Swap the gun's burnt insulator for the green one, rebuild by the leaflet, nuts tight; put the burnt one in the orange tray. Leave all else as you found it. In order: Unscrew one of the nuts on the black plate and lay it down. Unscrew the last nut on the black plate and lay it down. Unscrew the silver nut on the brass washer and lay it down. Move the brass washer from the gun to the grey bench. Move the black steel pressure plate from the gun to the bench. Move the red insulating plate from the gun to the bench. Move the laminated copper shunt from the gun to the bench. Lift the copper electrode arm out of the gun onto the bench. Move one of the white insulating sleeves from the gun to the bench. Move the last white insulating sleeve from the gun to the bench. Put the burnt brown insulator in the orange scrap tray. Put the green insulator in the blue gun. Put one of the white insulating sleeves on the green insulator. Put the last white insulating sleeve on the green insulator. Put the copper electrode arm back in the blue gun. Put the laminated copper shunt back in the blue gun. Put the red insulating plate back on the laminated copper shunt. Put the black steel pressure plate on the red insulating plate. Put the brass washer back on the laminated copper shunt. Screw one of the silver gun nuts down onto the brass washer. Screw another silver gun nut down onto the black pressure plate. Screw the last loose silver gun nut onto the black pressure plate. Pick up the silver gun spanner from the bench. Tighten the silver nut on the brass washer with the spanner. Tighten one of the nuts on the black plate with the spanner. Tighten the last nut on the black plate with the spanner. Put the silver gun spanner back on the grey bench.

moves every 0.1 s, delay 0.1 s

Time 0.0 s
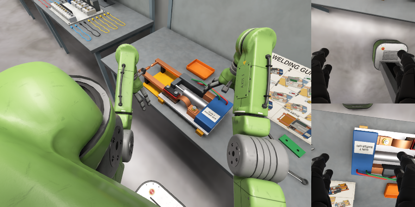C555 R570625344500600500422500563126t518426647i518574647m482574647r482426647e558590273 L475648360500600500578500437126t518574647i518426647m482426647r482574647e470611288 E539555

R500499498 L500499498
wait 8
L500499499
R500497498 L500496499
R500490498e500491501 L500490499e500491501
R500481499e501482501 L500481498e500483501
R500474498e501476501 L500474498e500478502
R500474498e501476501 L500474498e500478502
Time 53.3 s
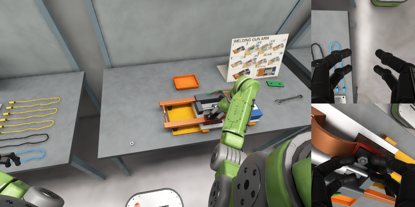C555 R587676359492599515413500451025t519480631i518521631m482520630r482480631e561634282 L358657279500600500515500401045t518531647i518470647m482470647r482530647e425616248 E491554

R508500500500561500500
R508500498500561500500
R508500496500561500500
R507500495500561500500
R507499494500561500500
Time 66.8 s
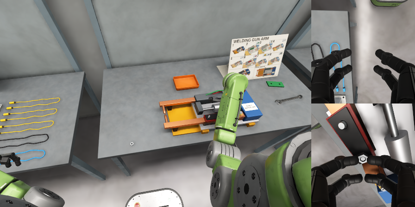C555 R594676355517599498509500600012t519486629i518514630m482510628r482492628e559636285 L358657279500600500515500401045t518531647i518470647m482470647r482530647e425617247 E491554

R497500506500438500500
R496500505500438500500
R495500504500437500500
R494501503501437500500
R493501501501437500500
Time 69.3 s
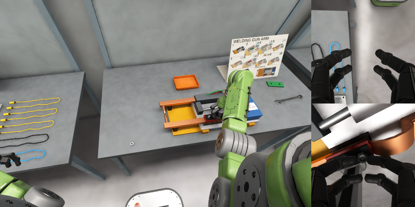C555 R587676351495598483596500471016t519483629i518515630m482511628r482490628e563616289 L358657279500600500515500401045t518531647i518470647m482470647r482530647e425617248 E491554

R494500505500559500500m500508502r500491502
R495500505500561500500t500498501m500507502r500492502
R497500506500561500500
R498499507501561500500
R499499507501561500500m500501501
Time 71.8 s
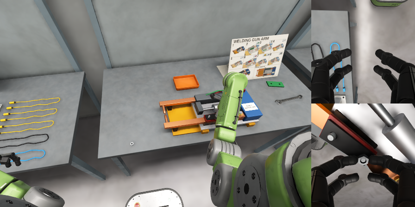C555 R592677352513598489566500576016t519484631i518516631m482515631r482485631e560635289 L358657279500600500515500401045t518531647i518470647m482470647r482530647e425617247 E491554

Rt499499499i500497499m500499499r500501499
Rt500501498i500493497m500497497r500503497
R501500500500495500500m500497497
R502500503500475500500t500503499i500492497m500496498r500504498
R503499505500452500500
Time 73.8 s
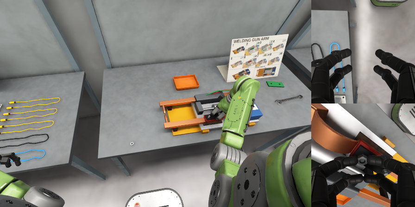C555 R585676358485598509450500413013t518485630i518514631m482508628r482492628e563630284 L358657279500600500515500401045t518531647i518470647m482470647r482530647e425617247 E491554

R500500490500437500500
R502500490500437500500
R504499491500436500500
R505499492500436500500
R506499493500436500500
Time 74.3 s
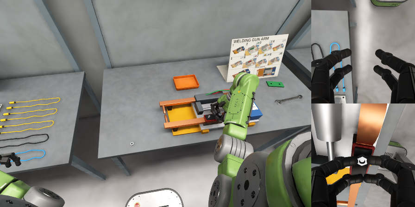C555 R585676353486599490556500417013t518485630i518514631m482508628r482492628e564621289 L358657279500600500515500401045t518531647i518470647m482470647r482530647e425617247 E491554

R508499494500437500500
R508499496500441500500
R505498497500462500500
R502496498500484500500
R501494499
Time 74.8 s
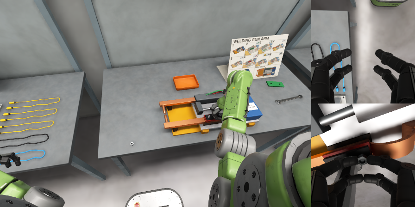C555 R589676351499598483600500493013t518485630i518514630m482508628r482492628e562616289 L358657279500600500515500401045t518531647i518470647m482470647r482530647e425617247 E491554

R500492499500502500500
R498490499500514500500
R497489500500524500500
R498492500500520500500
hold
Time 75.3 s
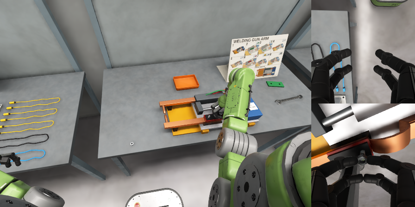C555 R588672351495599483596500473013t518485630i518514630m482508628r482492628e563615290 L358657279500600500515500401045t518531647i518470647m482470647r482530647e425617248 E491554

R500500499
hold
R499499499500501500500
R493494497500502500500
R483490495500504500500
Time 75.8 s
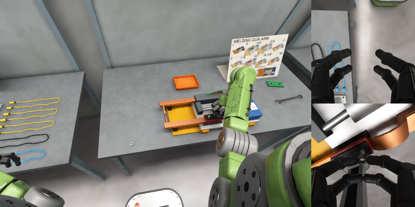C555 R587671351495598483595500468013t518485630i518514630m482508628r482492628e562615289 L358657279500600500515500401045t518531647i518470647m482470647r482530647e425617247 E491554

R465492491500507500500
R449499488500511500500
R438504485500514500500t500504497i500496498
R435505484500515501500
R434507484499515501500
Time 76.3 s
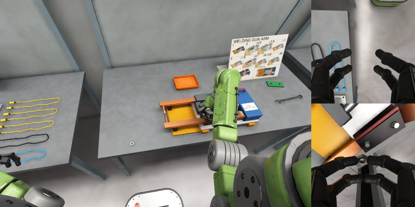C555 R562670345492599486587499451013t518485629i518514631m482508628r482492628e553619279 L358657279500600500515500401045t518531647i518470647m482470647r482530647e425617248 E491554

R434508485499515501500
R435509487500515501500
R434510487500515501500
R434510485500515501500
R434510483500515501500
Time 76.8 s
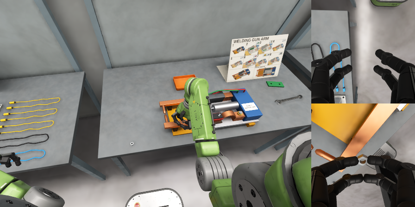C555 R528675339489599488571499430013t518486629i518514631m482508628r482492628e545628271 L358657279500600500515500401045t518531647i518470647m482470647r482530647e425617248 E491554

R435510483500515502500
R435511484500515502500
R436513485500516501500
R436516486500516501500
R437520487500515502500
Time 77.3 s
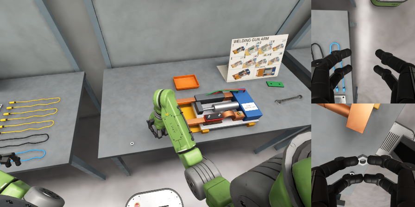C555 R494681331487599491550499413013t518486629i518514631m482508628r482492628e538637270 L358657279500600500515500401045t518531647i518470647m482470647r482530647e425617248 E491554

R438523486500515502500t500503499i500494498
R439525486501516501500
R440525487501515501500
R442524487501514502500
R448522488500513502500
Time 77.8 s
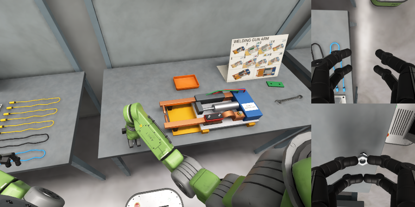C555 R463694325485599495526499403013t518485630i518514631m482508628r482492628e527639273 L358657279500600500515500401045t518531647i518470647m482470647r482530647e426617248 E491554

R463521491500510502500
R477520495501507502500
R490519498
R498517499t500502499i500496498
R501511500t500501500i500499499
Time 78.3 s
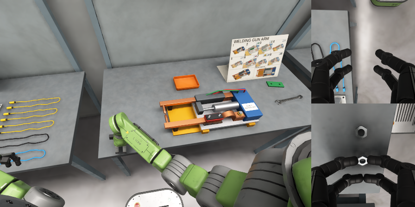C555 R452704322483599497516500401013t518485630i518514631m482508628r482492628e521639274 L359657279500600500515500401045t518531647i518470647m482470647r482530647e426617248 E491554

Rt500499500i500501500m500501500r500499500
Rt500499500i500501500m500502500r500498500
Rt500498499i500502500m500503500r500497500
R501500499500500500500t500498499i500503500m500503500r500497500
Rt500494500i500506501m500508501r500492501
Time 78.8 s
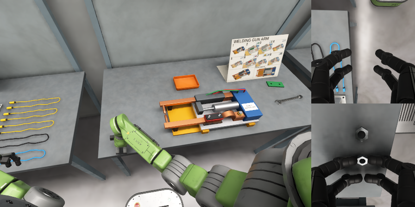C555 R452706322483598497516500401017t518483629i518516630m482510628r482490628e521639274 L358657279500600500515500401045t518531647i518470647m482470647r482530647e426617248 E491554

Rt500496501i500507501m500509502r500491502
Rt500498501i500507501m500508502r500492502
Ri500506500
hold
hold
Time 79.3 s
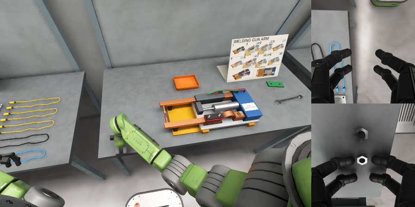C555 R452706322483599497516500401029t518479630i518523630m482520630r482480630e521639274 L358657279500600500515500401045t518531647i518470647m482470647r482530647e426617248 E491554

Rt501501501i500501501m500501501
hold
Ri500500501
Ri500499501
hold
R501498499i500498501
R503489500
R508478502500502500500i500498500
R525471507500515500500t499500499
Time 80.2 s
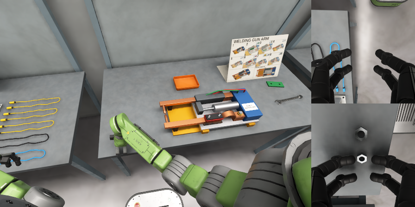C555 R453701323483599497515500401026t519480631i518522631m482520631r482480630e522639273 L358657279500600500515500401045t518531647i518470647m482470647r482530647e426617248 E491554

R543471512500529500500i500499499
R556473516500537500500
R561474518500539500500
R563475519500541499500
R563476518499541499500
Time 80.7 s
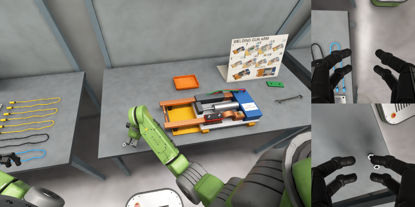C555 R479687331484598508456500410025t518480630i518521631m482520631r482480630e536642266 L358657279500600500515500401045t518531647i518470647m482470647r482530647e425617248 E491554

R563477519499541499500
R563479521500540499500
R561483530500540499500
R560486538500540499500
R563488541500540499500
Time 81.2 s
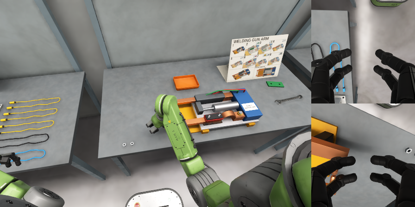C555 R510678345492598516408499460025t518480630i518521631m482520631r482480630e542641267 L358657279500600500515500401045t518531647i518470647m482470647r482530647e425617248 E491554

R567489536500540499500
R571489529500540499500
R574489522500540499500
R576489512500539499500
R576491502500540499500
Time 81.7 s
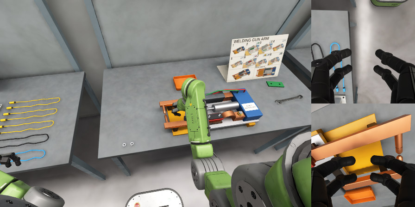C555 R546672358504599517404499528025t518480630i518521631m482520631r482480630e547639276 L358657279500600500515500401045t518531647i518470647m482470647r482530647e425617247 E491554

R574493493500541498500
R571494488500542498500
R569495488500542499500
R568497491500543499500
R568498499499543499500
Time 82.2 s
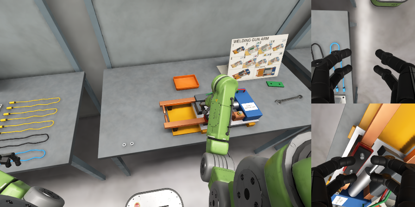C555 R578670354513599511441499581025t518480630i518521631m482520631r482480630e553638278 L358657279500600500515500401045t518531647i518470647m482470647r482530647e425617248 E491554

R569497506499543499500
R571497510500543499500
R570497510500542499500
R563499508500539499500
R551502506500533499500
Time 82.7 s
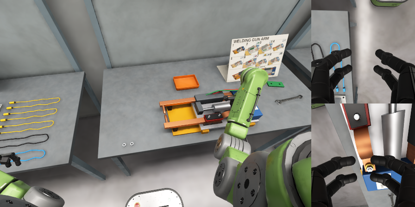C555 R613669357516599497511501599025t518480630i518521630m482520631r482480630e567632291 L358657279500600500515500401045t518531647i518470647m482470647r482530647e425617247 E491554

R532511503501521499500
R516518501
R506523500
R501521500t500502500i500497500m500497500r500502500
R499513499t500505500i500495500m500495500r500505500
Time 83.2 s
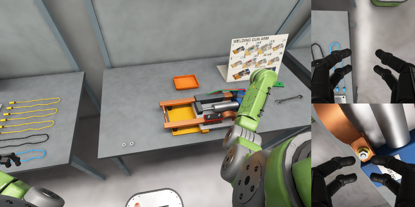C555 R625678359516599493536501593024t518480630i518520630m482520631r482481630e576627298 L358657279500600500515500401045t518531647i518470647m482470647r482530647e425617247 E491554

R499505499i500495500m500495500
Rt500503500i500495500m500495500r500505500
Rt500502500i500495500m500495500r500505500
Rt500498500i500501500m500495500
Rt500499500i500499499m500499499r500501500
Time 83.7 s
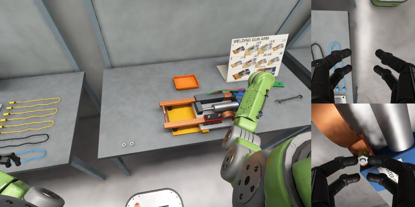C555 R625679359516599494536500593014t518485631i518515631m482513631r482487630e575628297 L358657279500600500515500401045t518531647i518470647m482470647r482530647e425617247 E491554

Rt500503498i500493496m500495496r500504497
Rt500507496i500487494m500491494r500509494
Rt500509495i500485492m500488493r500512493
Rr500508495
R500499498500499500500t500509496i500485492m500492496r500508496
R500498499500491500500
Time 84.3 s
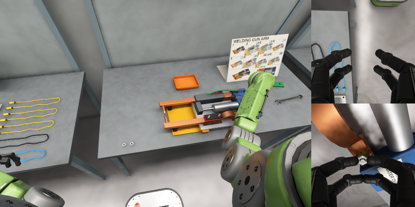C555 R625680359516599494535500593012t518486629i518514630m482506627r482493627e575628297 L358657279500600500515500401045t518531647i518470647m482470647r482530647e425617247 E491554

R500497501500481500500
R500498502500476500500i500484491
R500498502500473500500
R499498504500460500500
R498498506501447500500
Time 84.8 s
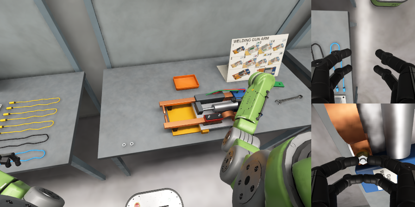C555 R625679360517599500499501600012t518487630i518514631m482506627r482493627e574629295 L358657279500600500515500401045t518531647i518470647m482470647r482530647e425617247 E491554

R496498506501439500500
R495499505500438500500
R494499504500437500500
R493499502500437500500
R492499500500437500500
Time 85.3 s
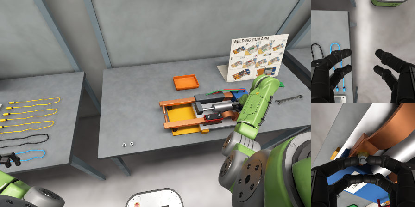C555 R623679364508599515412500548011t518486630i518514631m482506627r482493627e575630292 L358657279500600500515500401045t518531647i518470647m482470647r482530647e425617247 E491554

R492499499500437500500
R492499497500437501500
R492499495500437501500
R493499493500437500500
R495499492501438500500
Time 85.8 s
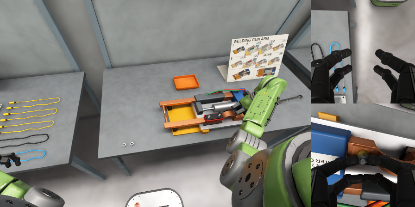C555 R618679364492599515412500452011t518486630i518514631m482506627r482493627e578627293 L358657279500600500515500401045t518531647i518470647m482470647r482530647e425617247 E491554

R496499491500438500500i500485492m500493497r500507497
R498499490500438500500
R500499490500437500500
R502499490500437500500m500493496r500507496
R504499491500438500500t501508496i500486492
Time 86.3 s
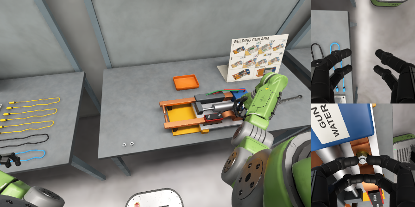C555 R616679360483599498514500401011t518486630i518513631m482506628r482494628e582619299 L358657279500600500515500401045t518531647i518470647m482470647r482530647e425617247 E491554

R505499492499438500500m500494496r500506496
R507499493499438500500i499487492
R507499494500441500500t500506497i500490495m500496498r500505498
R505499496500462500500t500502499i500496498m500498499r500502499
R502499498t500499500i500501500m500501500r500499500
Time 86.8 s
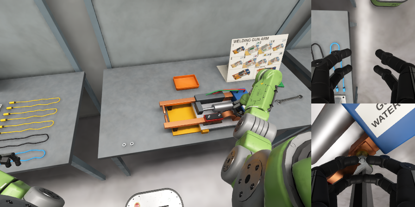C555 R619679356494599484593500464011t519486631i518513631m482506628r482494628e580614301 L358657279500600500515500401045t518531647i518470647m482470647r482530647e425617247 E491554

R500499499500500500500t500499500
R499499499500503500500t500498500i500502500m500502500r500498500
R499499499500503500500t500498500i500502500m500503500r500497500
R499499500500507500500t500495499i500506499m500508500r500492500
R497499501500526500500t500495499i500506499m500511501r500490501
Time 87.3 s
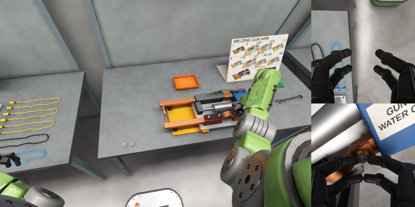C555 R619679356494598484594500465017t519483631i518516631m482509628r482490628e580614302 L358657279500600500515500401045t518531647i518470647m482470647r482530647e425617247 E491554

R495499503500547500500t500497500i500504500m500510502r500491502
R494499504500558500500r500494502
R495499505501560500500
R497499506501561500500t500501500
R498500507500561500500
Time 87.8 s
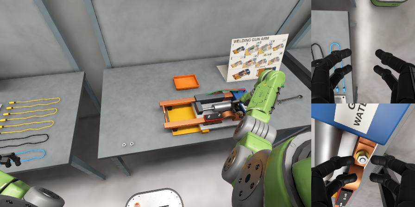C555 R616678359484599494534500406026t519479631i518521631m482520630r482480630e582619299 L358657279500600500515500401045t518531647i518470647m482470647r482530647e425617247 E491554

R500500507500561500500
R501499507500561500500
R503499506500562500500
R504499506500561500500
R506499504501561500500m500501501
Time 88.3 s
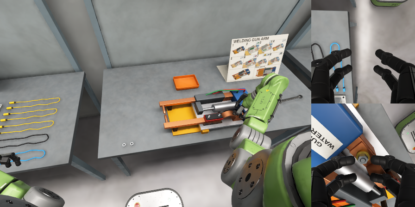C555 R617679363486599510442500419025t519479631i518521631m482520630r482480630e580624295 L358657279500600500515500401045t518531647i518470647m482470647r482530647e425617247 E491554

R507499503501561500500
R508500501500561500500
R508499500500561500500
R508500497500561500500
R507500495500561500500
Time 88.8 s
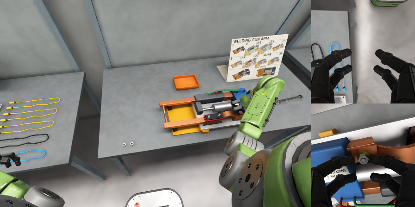C555 R622678365504599517403500524025t519479631i518521631m482521631r482480630e575630292 L358657279500600500515500401045t518531647i518470647m482470647r482530647e425617248 E491554

R506499494500561500500
R506498493500561500500
R504499492500561500500
R502500492500561499500
R501499491500561499500
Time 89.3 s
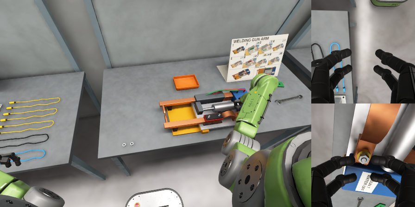C555 R625678361516599504475500597025t519479631i518521631m482521631r482480630e574629295 L358657279500600500515500401045t518531647i518470647m482470647r482530647e425617247 E491554

R499499491500561500500t500503500i500497500m500497500r500502500
R497499491500561500500t500505500i500495500m500495500r500505500
R496499492500557500500i500495500m500495500
R497499495500537500500t500503500i500495500m500495500r500505500
R499499497500515500500t500503500i500495500m500495500r500505500
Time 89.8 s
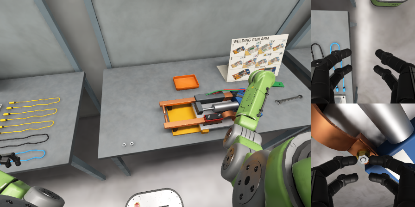C555 R624678357512598488570500571016t519484631i518516631m482516631r482484630e576626299 L358657279500600500515500401045t518531647i518470647m482470647r482530647e425617247 E491554

Rt500503500i500496500m500495500r500504500
R500499499500500500500t500499499i500497498m500498498r500501499
Rt500501498i500494496m500496497r500503498
hold
R499500499500496500500t500504499i500494498m500496499r500504499
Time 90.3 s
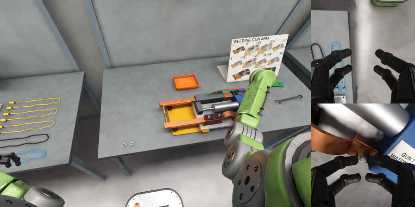C555 R624678357512598487574500567012t519485630i518513630m482510629r482489629e577625299 L358657279500600500515500401045t518531647i518470647m482470647r482530647e425617247 E491554

R501500501500476500500r500503499
R503501504500453500500
R502501506500440500500
R501501507500438500500i500493497
R499501507500438500500
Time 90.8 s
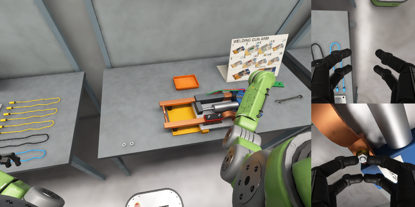C555 R625678360517598497519500598012t519486630i518514631m482507628r482492628e575628296 L358657279500600500515500401045t518531647i518470647m482470647r482530647e425617247 E491554

R498501507500437500500
R496502506500437500500
R495502505500438500500t500502499
R493501503500438500500
R492501502500437500500
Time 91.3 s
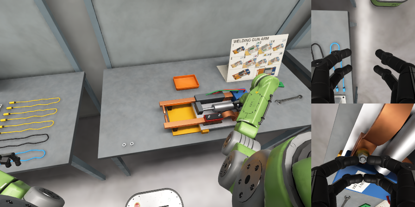C555 R624678364512599512430500571012t519486630i518514631m482507628r482492628e575630293 L358657279500600500515500401045t518531647i518470647m482470647r482530647e425617247 E491554

R492502500500437500500
R492502498500438500500
R492502496501438500500
R493501495501438501500
R494502493500438501500
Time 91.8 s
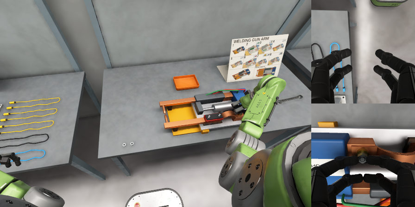C555 R619678365494599516408501460012t519486630i518513631m482507628r482492628e579627293 L358657279500600500515500401045t518531647i518470647m482470647r482530647e425617247 E491554

R495502492500437500500
R497502491500437500500
R498501491500438500500e506488511
R500501490500438501500e505488511
R502501490500437501500
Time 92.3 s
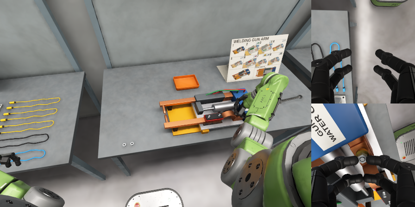C555 R616678361484599503482500402012t519486630i518513631m482507628r482492628e581621297 L358657279500600500515500401045t518531647i518470647m482470647r482530647e425617248 E491554

R504501491500437500500
R505501492500437500500
R506501493499438500500
R507501494499442500500i500495498
R505501496500463500500t500501500i500498499
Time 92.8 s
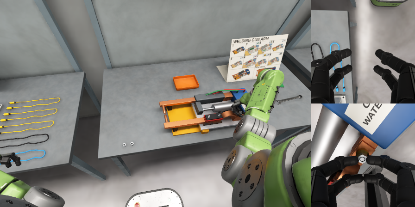C555 R618678357491599485585500447012t519485630i518513631m482507628r482492628e581614302 L358657279500600500515500401045t518531647i518470647m482470647r482530647e425617248 E491554

Rt500499500i500501500m500501500r500499500
R500501499499499500500t500498500m500502500r500498500
R499501499499506500500t500497500i500502500m500503500r500497500
R497500501500525500500t500497500i500503500m500503500r500497500
R494500502501547500500t500495500i500507500m500508501r500492501
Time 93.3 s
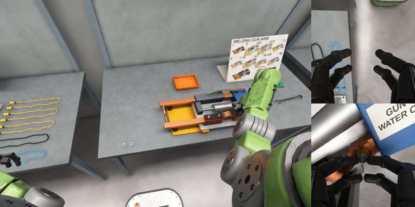C555 R619679356494598484592500461016t519483630i518514630m482509628r482490628e581614302 L358657279500600500515500401045t518531647i518470647m482470647r482530647e425617247 E491554

R494499504501559500500m500510501r500491501
R495499505500561500500t500498501m500508502r500492502
R497499507500561501500m500505501
R498499507500561501500
R500499507500562500500
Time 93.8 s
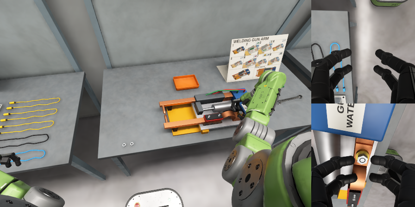C555 R616679359483599495525500403026t519479631i518521630m482519630r482480630e582619299 L358657279500600500515500401045t518531647i518470647m482470647r482530647e425617247 E491554

R501499507500561500500
R503500506500561500500
R505499505500561500500
R506500504500562500500
R507500503500562500500
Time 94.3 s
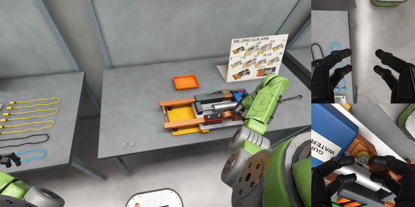C555 R618678364488599512426500432026t519479631i518521630m482520630r482480630e579626294 L358657279500600500515500401045t518531647i518470647m482470647r482530647e425617247 E491554

R508499501500561499500
R508500499500561500500
R508500498501561500500
R507499496500561500500
R506499494500561500500
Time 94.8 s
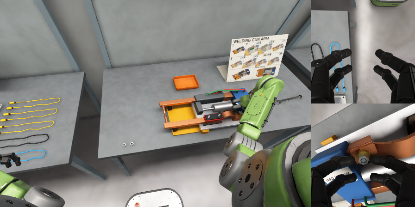C555 R623679364507598516410500544026t519479631i518521630m482520630r482480630e575631292 L358657279500600500515500401045t518531647i518470647m482470647r482530647e425617247 E491554

R506499493500561500500
R504499492500562499500
R502499492500561500500
R500500491500561500500
R499499491500561500500t500505499i500497500m500498500r500502500
